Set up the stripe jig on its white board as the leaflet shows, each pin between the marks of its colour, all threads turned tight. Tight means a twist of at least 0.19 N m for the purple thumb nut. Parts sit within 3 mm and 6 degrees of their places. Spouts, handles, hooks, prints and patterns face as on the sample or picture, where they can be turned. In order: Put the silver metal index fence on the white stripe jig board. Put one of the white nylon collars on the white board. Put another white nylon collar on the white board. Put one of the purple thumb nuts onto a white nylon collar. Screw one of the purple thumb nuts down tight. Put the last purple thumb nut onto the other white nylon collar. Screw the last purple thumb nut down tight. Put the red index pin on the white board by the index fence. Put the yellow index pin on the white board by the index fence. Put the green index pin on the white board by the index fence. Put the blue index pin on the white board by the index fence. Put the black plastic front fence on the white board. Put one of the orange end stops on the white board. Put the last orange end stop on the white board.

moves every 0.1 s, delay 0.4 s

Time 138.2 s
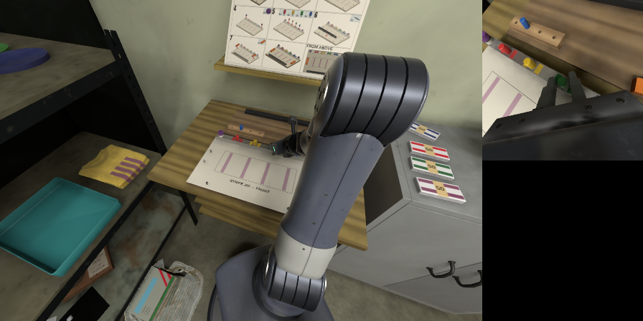C549 R535641388471571565591501540026e537533300

hold
R499491502
R496482506501499500503
R486479517501497500500
R476483529501494500500
R469490535500493500500
R465498535499493500500
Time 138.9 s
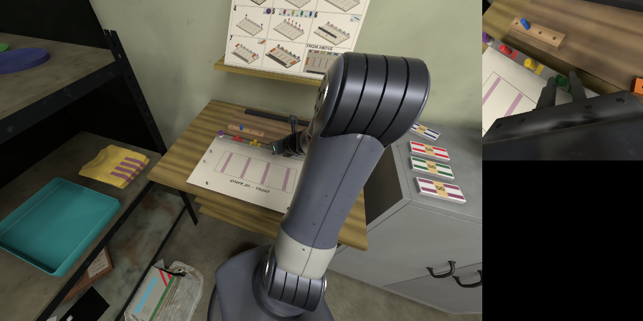C549 R534640388471571565592501540026e537533299

R463501535499492500500
R463502535499492500500
R464501533500493500500
R466501531501494500500
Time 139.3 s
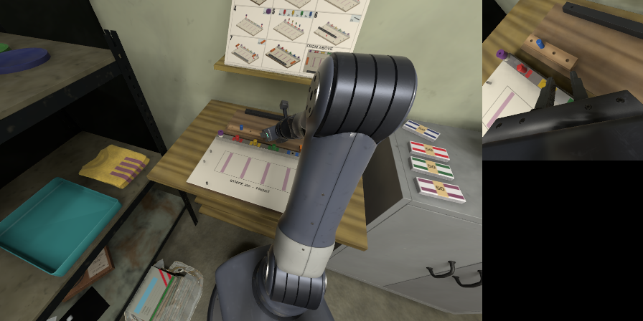C549 R525633400466570563588500547029e534533302

R475504523501496500500
R485508513501497500500
R494505506
R499501501500500501500
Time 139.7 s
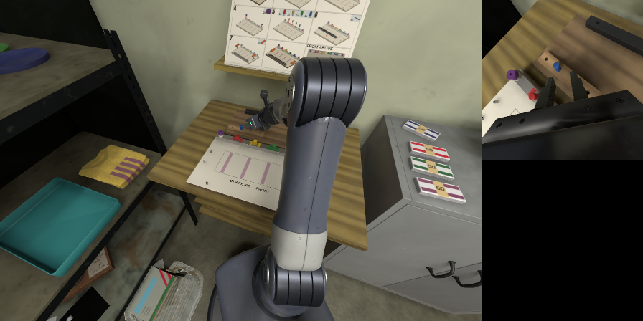C549 R507634417459571557582500558029e529541317

hold
hold
hold
hold
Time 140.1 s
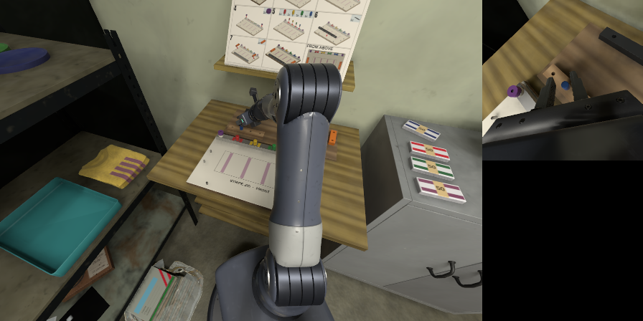C550 R501636423457571556579500561029e528544321

R500507499
R500515499
R500517499
R501513499
R501507499
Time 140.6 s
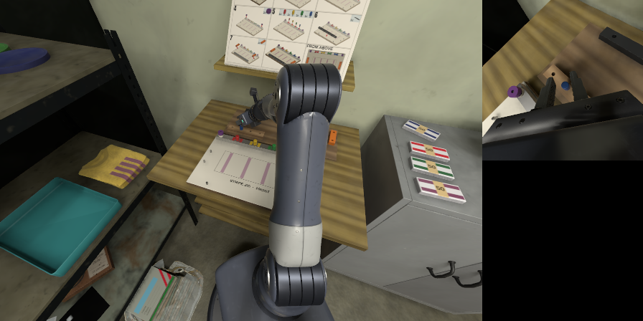C549 R501636423457571556580501561029e528544321

hold
R500499499
R500499499500500499471
hold
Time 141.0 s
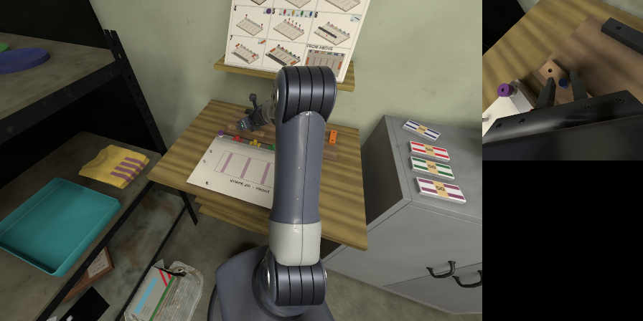C550 R501643423457571556580501561029e528546325

hold
hold
hold
hold
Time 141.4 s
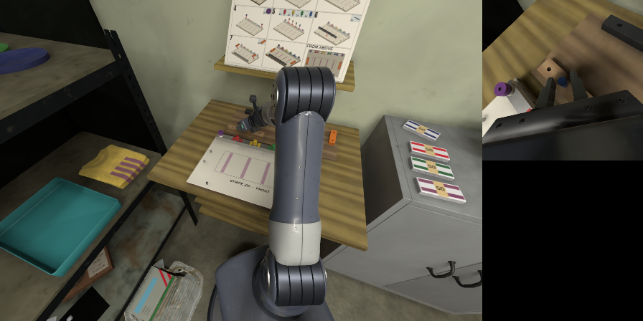C549 R501644422457571556579500561027e527547325

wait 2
R500492499
R501485499
R507481495
R515481490
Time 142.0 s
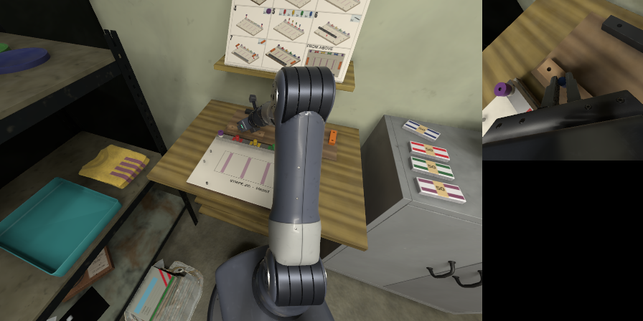C549 R501644422457571556579500561015e527547325

R527486480500501501500
R539492473500502500500
R544494469500503500500
R545495468500504500500
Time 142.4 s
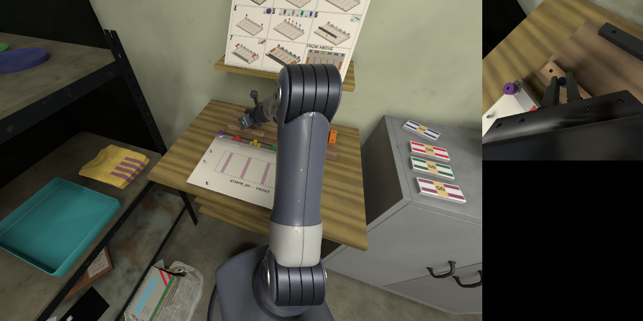C550 R504636420457571556580500561015e529543320

R545496468500503499500
R544497468500503499500
R544497467500503499500
R543498466500503500500
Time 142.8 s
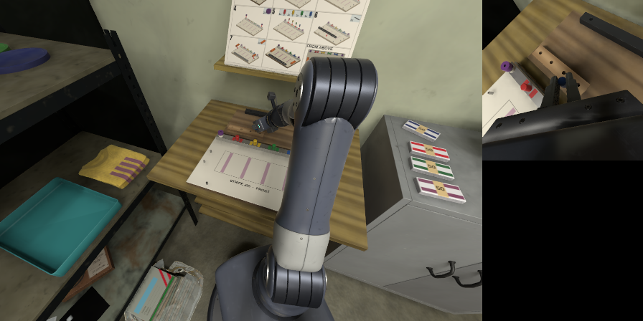C549 R522633408460571558582500557015e535537309

R540499465499503500500
R536500466499503500500
R527505473
R517509482500501500500
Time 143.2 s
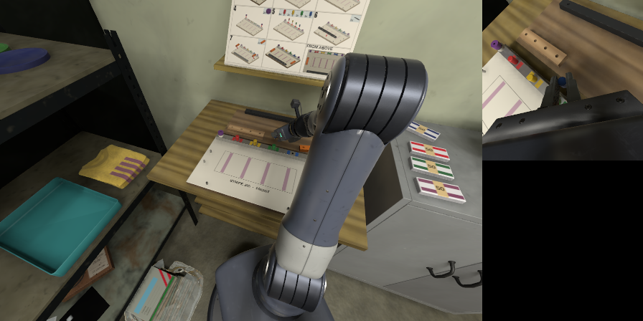C549 R541632393463571560585499553015e540533299

R507506492
hold
R500500500
hold
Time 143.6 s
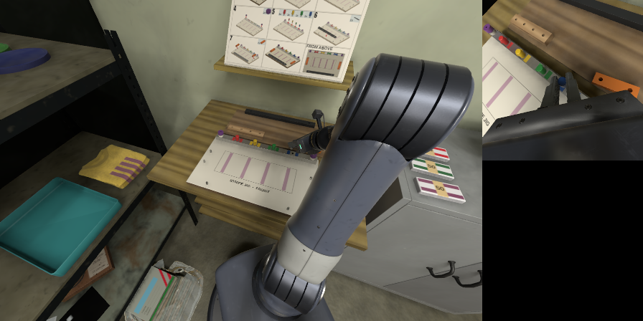C549 R553634381464571561586500551015e544532294

hold
hold
R500500500
hold
R500500500
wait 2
R500502500
R500504500499501500500
R500505500
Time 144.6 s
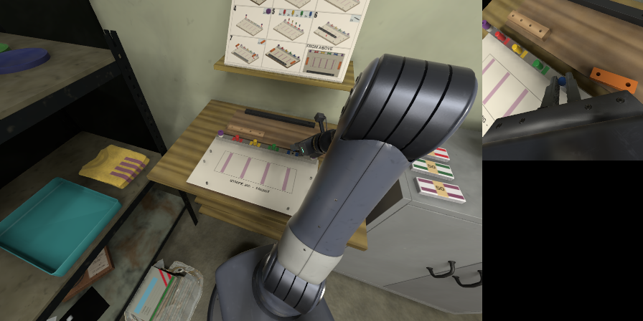C549 R554635381464571561586500551015e544532294

R499505500
R500506500
R500507500
R500509499
R500511500
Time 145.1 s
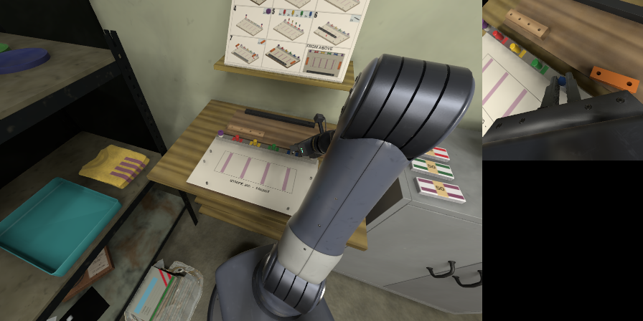C549 R554636381465571561587500550015e544533296

R500507500
R500502500
hold
hold
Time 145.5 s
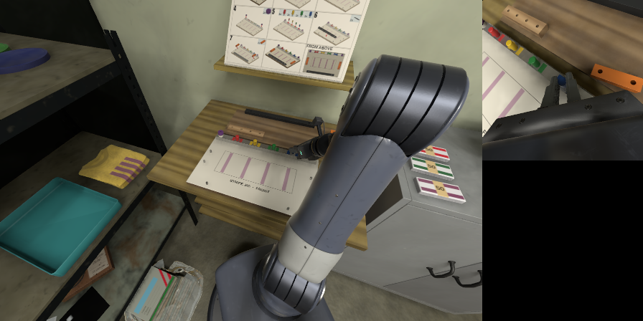C549 R553639381465571561587500550015e546533297

R500501500500500500511
R500500500
hold
hold
R500499500
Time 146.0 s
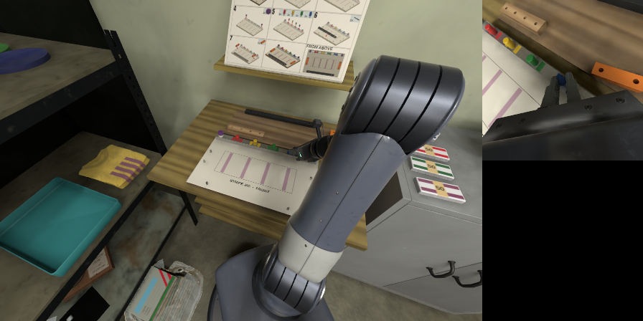C549 R553641381465571561587500550015e546534299

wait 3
R500491504500499500500
R499484511500497501509
R497488526502492503500
R496496540503487504518
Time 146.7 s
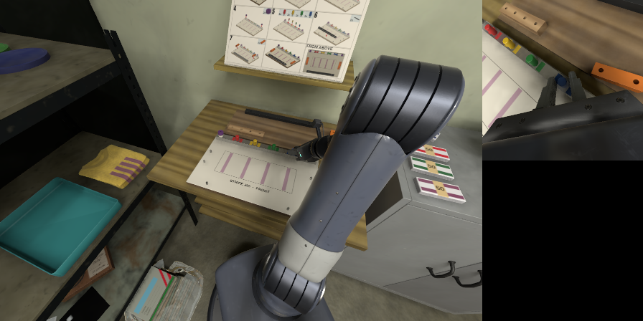C549 R553641381465571561587500550026e546534299

R495501548503484504500
R493504550503482503528
R494505549504483504500
R495503549505484506528
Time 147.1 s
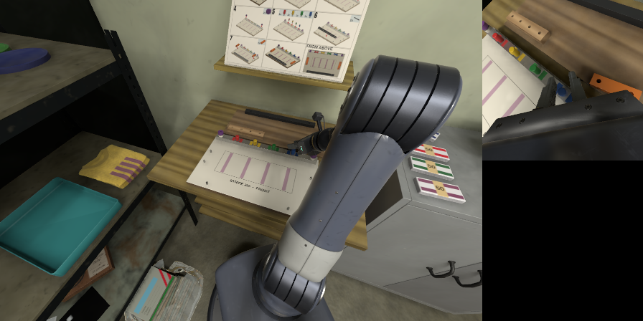C549 R553637390458569559582502557026e549537305

R496501547507485507500
R497501545507486508520
R496500541506486506500
R495501538504485502511
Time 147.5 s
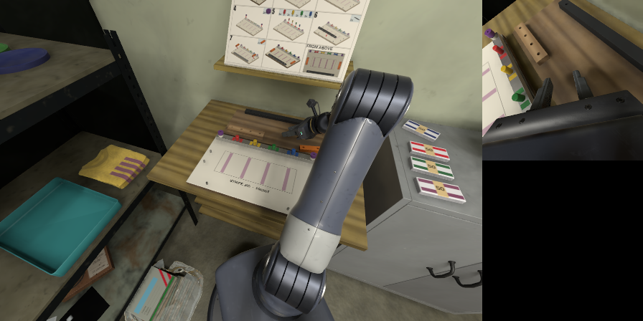C549 R551638409442565549567503575044e554548320

R494501532499488496500
R495502526496493490500
R496503518497497490500
R498505511498499493500
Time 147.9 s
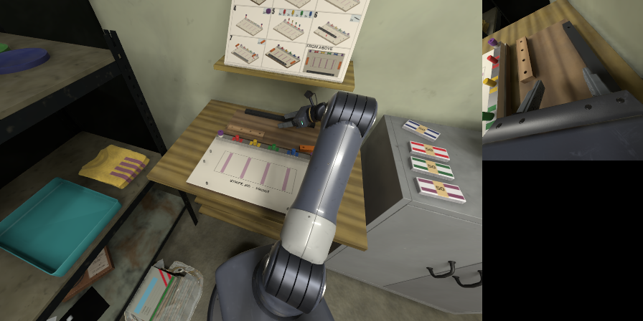C550 R549639431424554537545501589078e561574341

R500503505499500496500
hold
hold
hold
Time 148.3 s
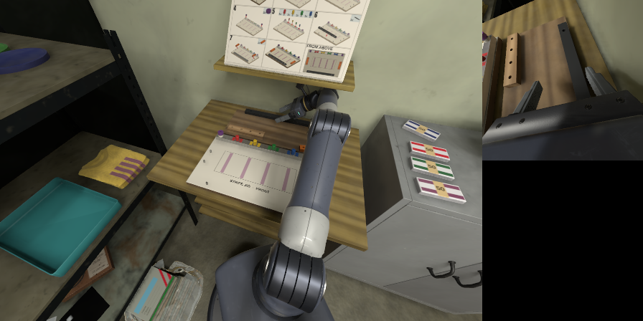C550 R547641440427563526535502594082e559585347

hold
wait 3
R499505498501500500500
R499512498
R500514498
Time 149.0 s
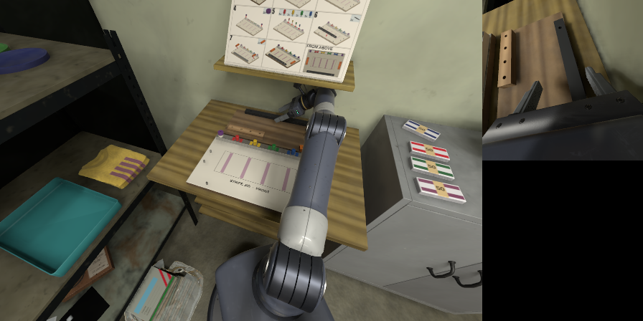C550 R547642442429566526535501594082e559587349

R500511499
R500505499
R500501499
hold
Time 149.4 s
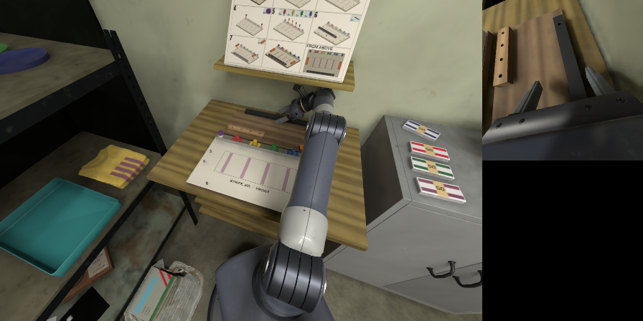C550 R547646441429566526535501594082e559587349

R500499499501500500460
R500499499500500500460
R500498499500499500460
R500499499500499500460
R499499499500500500460
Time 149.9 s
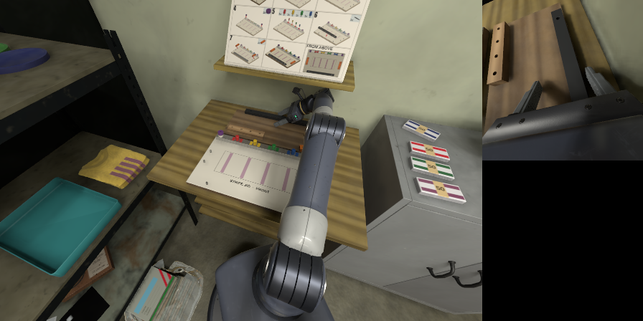C550 R547648441429566526535501594082e559589349

R499499498500500500460
R499499498500500500460
R500500499500500500465
R500499499
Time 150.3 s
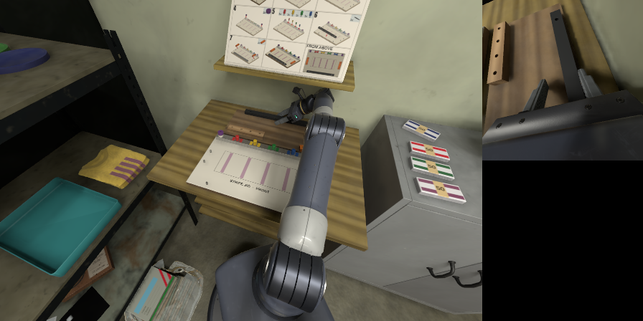C550 R547648441429566526534500594053e559589349

hold
hold
hold
R498491497
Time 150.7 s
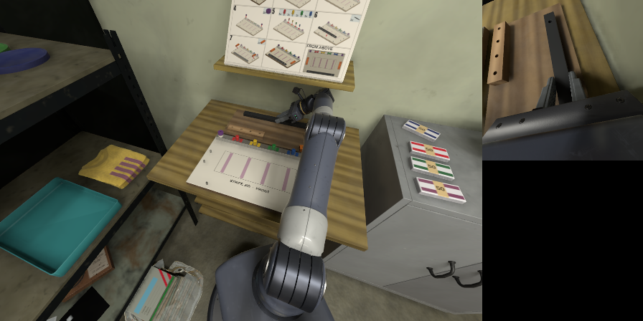C550 R547648441429566526535500594026e559589349

R495483495500500501500
R487485488501502502500
R480494480502504502500
R476493474504506502500
R476490471505507500500
R478487466504509498500
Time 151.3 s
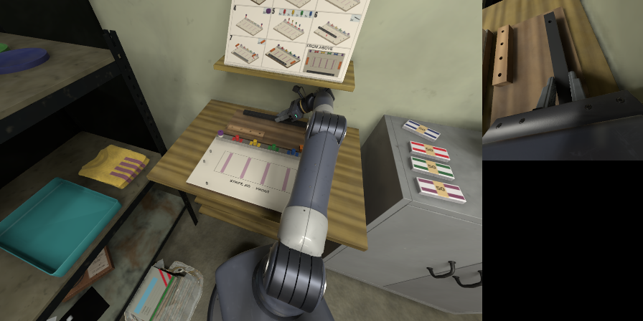C550 R545644440429565526535501594026e557582347

R481486460503510497500
R485485455501507498500
R488484451498503499500
R491482451494498500500
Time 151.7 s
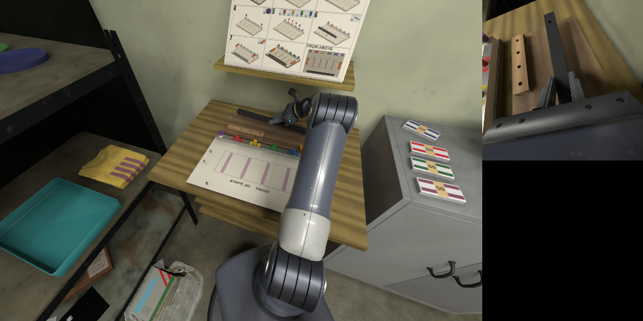C550 R536642431430562536543496590026e553565339

R491481450492494501500
R489484449494493501500
R487489449497494501500
R485495449499495501500
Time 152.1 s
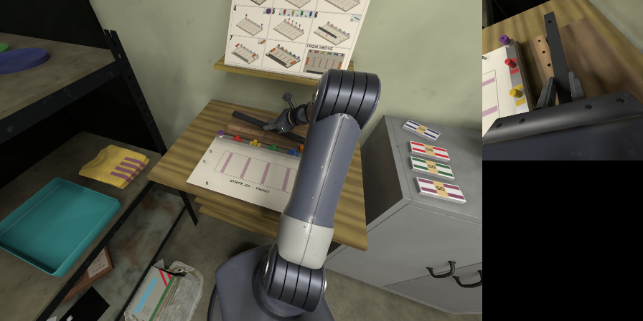C549 R528634410437564544553493585026e545543318

R484500450499495500500
R483503450499496500500
R482506450499496501500
R483507451
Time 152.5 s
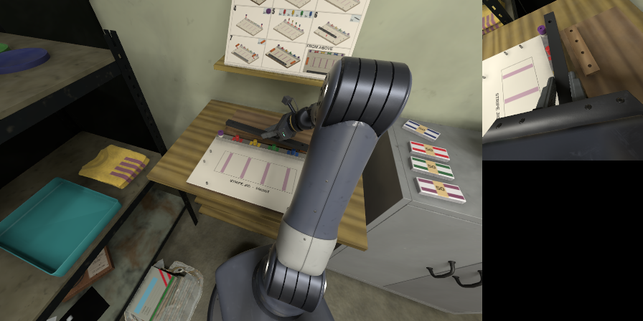C549 R524629391433566535546499589026e542537307

R483508451500497501500
R483508451500497500500
R483509452499497500500
R484510454499497500500
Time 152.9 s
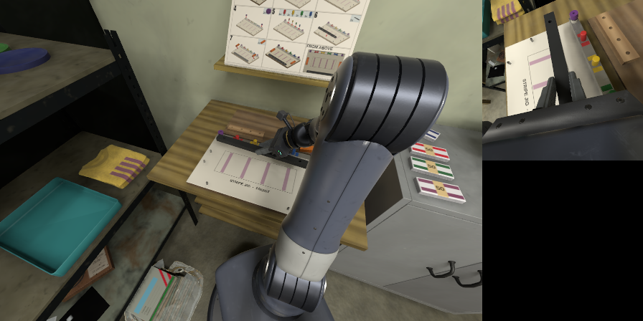C549 R516630369431566531541500591026e537531294

R485511457500497500500
R489512468
R494512481
R498508492
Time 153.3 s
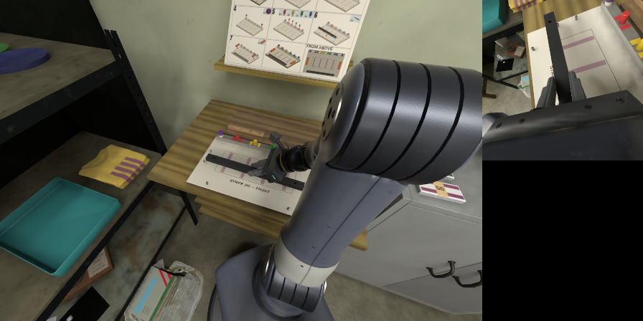C549 R509634348430566528538500593026e533528281

hold
hold
hold
hold
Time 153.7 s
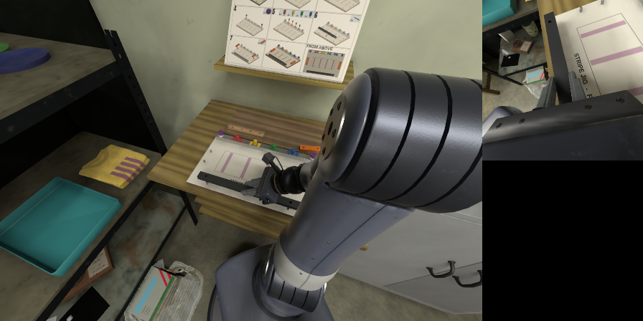C549 R503639333430566527535500594026e531527277

hold
R500500501
R501500501
R501500501
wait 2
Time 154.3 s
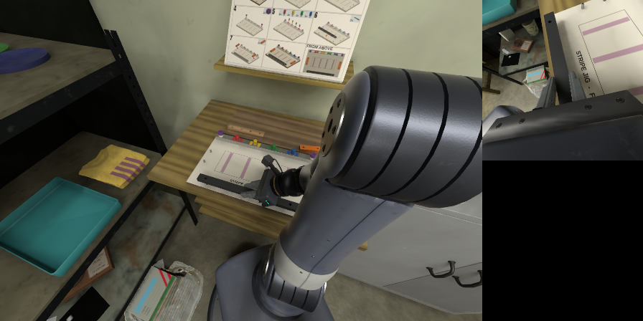C549 R503640333430566527535500594026e532528277

R500501500
R500503500500499501500
R500504500
R500504500
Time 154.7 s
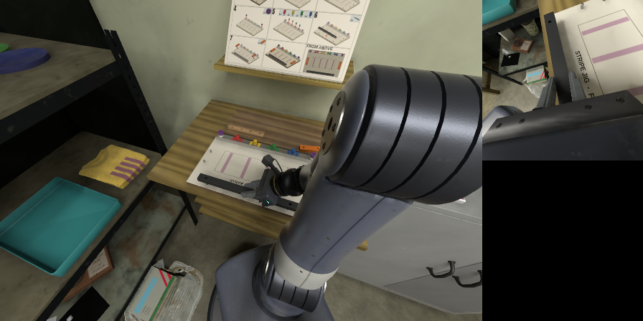C549 R503640333430566527535500594026e532528278

R500504499
R500505499499500500500
R501508500
R501510500
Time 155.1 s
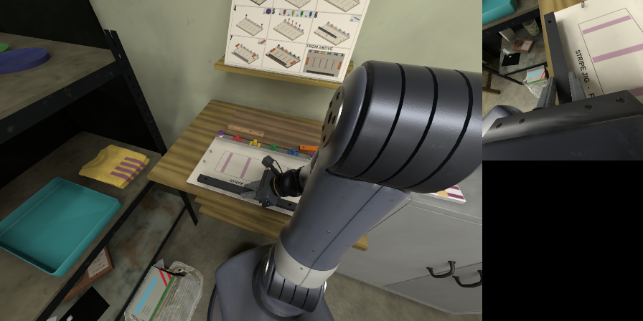C549 R503641333429565526534500594026e533528281

R500507500
hold
R500501500
hold
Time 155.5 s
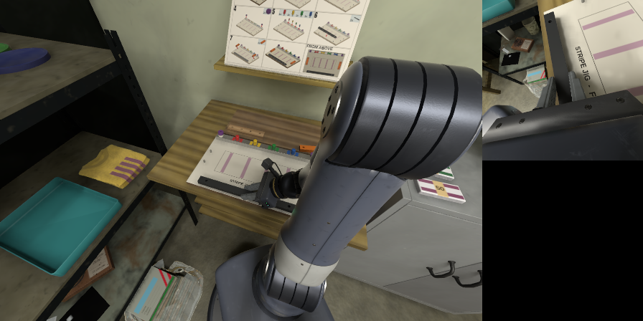C549 R503644333429565525534501594026e534529284

R500501500500500500511
hold
R500499500
hold
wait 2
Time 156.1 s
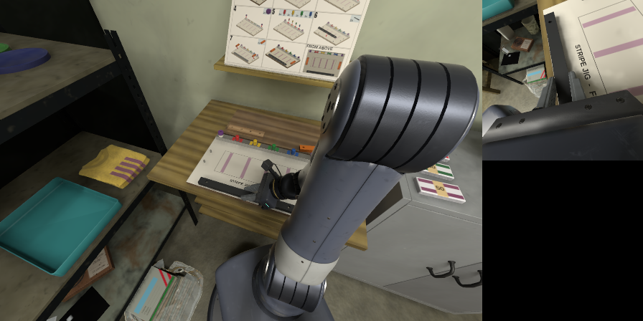C549 R503645333429565525534501594032e535529287

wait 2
R502490501500499501500
R506480504500498501506
R517474511499497501500
R528473517498496502500
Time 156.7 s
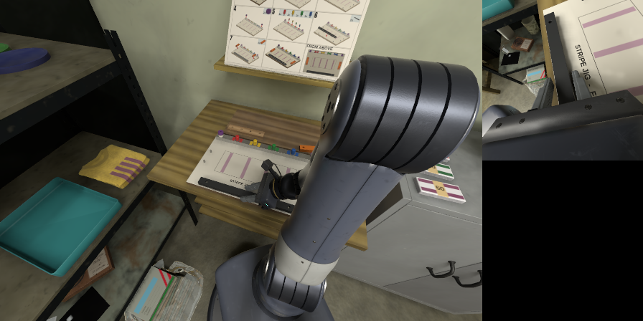C549 R503645333429565525534501594037e535529286

R536480524498496501500
R539488530499497500500
R539494535500497500500
R539497537
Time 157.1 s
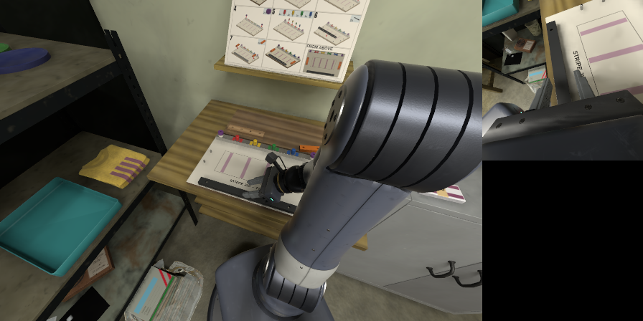C549 R509636337427564522531502595043e534528281

R538499538501498500500
R536500538501498499500
R535500540502498499500
R535500540
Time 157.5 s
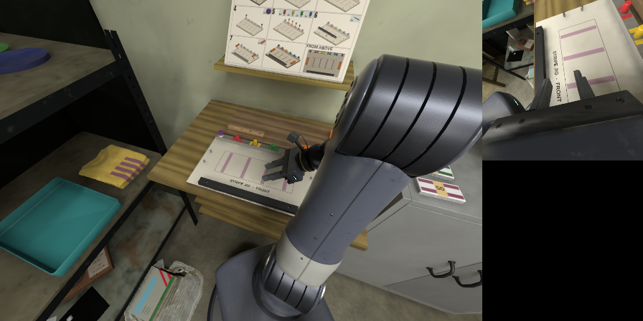C549 R524631348426564518527504596043e540530289

R535500540501499499500
R535500538501498499500
R537503535501497499500
R540507532501497500500
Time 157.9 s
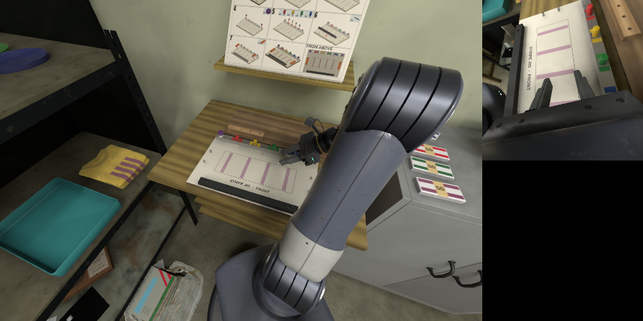C549 R540631365425564516523502597043e550536302

R541514525501496500500
R538518518500495499500
R529519510
R517516504500498500500
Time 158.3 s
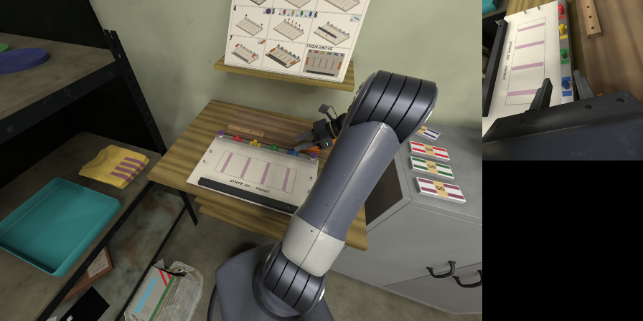C549 R559632383425565514519501598043e563550318

R507509501
hold
hold
hold
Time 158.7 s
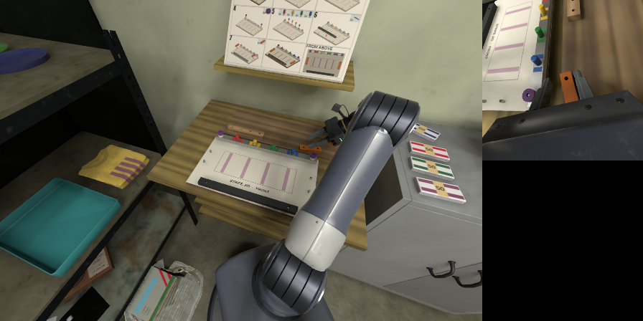C550 R573641390425565509514501599043e572563326

hold
hold
hold
R499499498
hold
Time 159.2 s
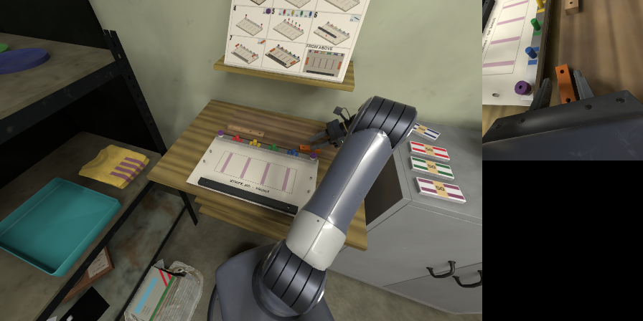C549 R574642390425565509513501599043e573563326

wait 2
R500506500501500500500
R500513500
R500514500
R499511499
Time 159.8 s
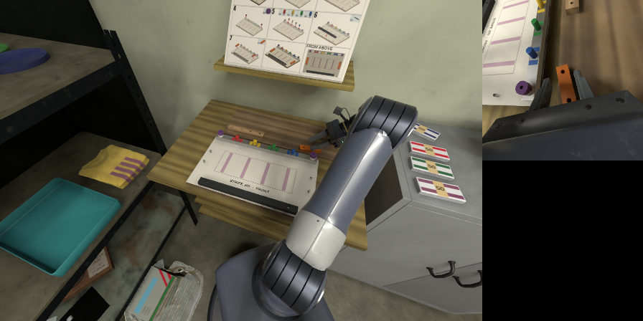C549 R574642390425565509513501599043e573563326

R499507499
hold
hold
R500499499500500499460
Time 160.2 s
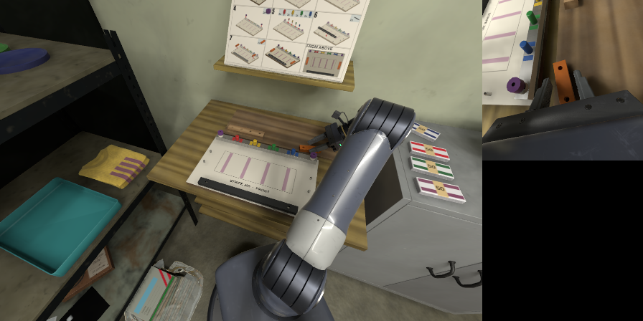C549 R574647390425565509513500599043e574565327

R500499499500500499460
R500499500500500500460
R500499500500500500467
hold
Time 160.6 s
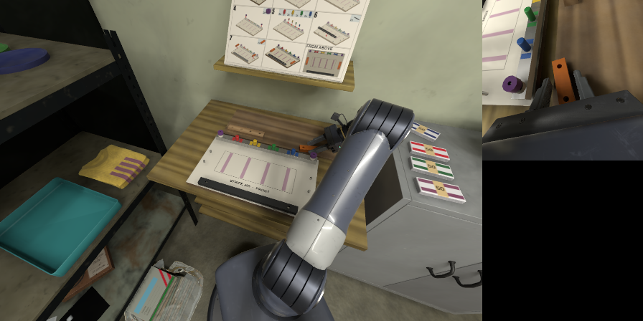C549 R574648390425565509513500599043e574566327

hold
hold
hold
R499490499500502500500
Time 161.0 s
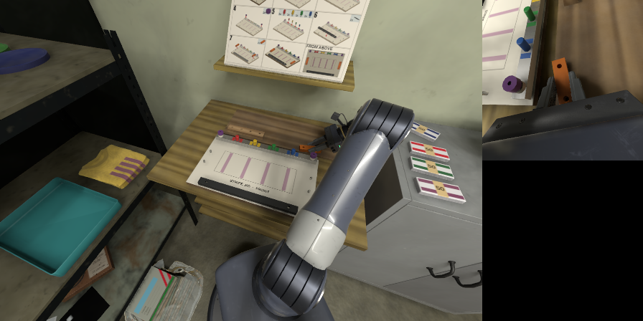C549 R575648390425566509513500599025e574565327

R498481498500504500500
R497474495501509500500
R496473492501514500500
R495476490501517500500
R495482490501518500500
R495485489501518500500
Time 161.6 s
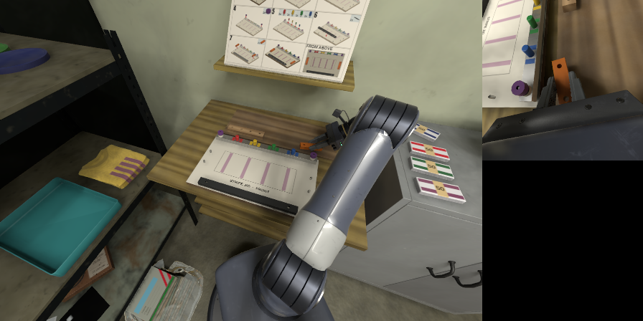C549 R574643390426566513518500598025e573563325

R494488488500518500500
R494491487500518500500
R495493486501518500500
R494495485501518500500
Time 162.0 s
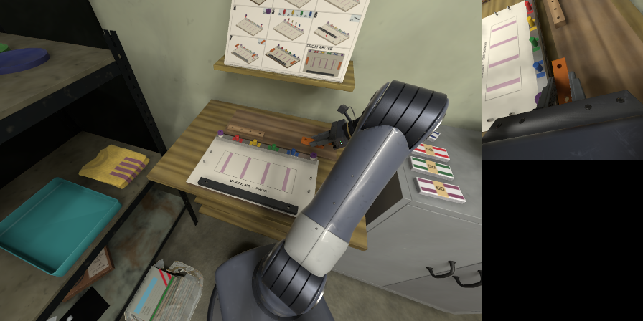C549 R572634386432565533543499590025e567550314

R494496485501517500500
R494498485501518499500
R494500484501518499500
R493502483501518500500
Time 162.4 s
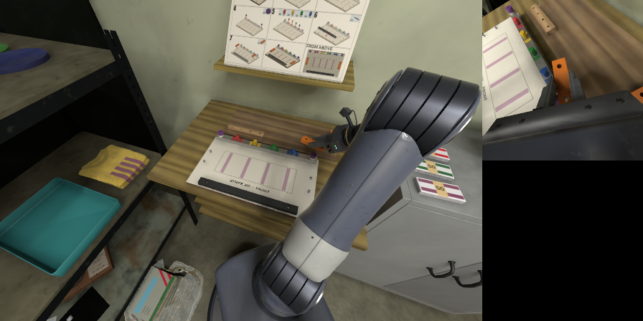C549 R570630380444565551566498575025e559540303

R493503483501518500500
R493504483501518500500
R493505482501518500500
R495505482501518500500
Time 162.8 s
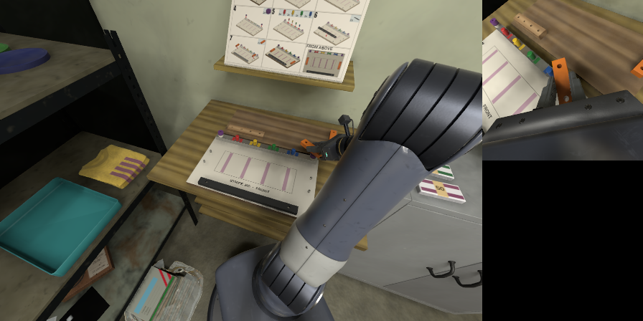C549 R567630373462564567586497552025e548532290

R496505482500518500500
R498505481500518500500
R499505481500518500500
R501504481500517500500
